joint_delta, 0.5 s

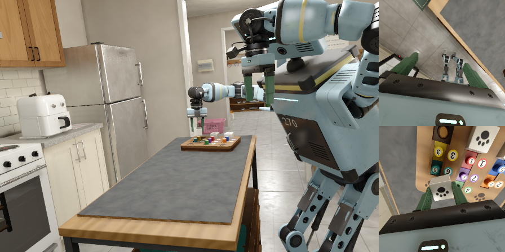R joints 125 90 -94 110 -91 93 121, 399 -519 961, 5 -3 -100, -98 21 -5, 45. L joints -8 132 63 105 128 -98 51, 421 264 1188, 0 0 -100, 0 -100 0, 110. Torso joints 410. Base. Camera 814 999 1275, -23 -96 -18, -96 25 -10

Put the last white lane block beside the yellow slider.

R552600443415466489562493 L502501493500501504497500 T501 B500500500
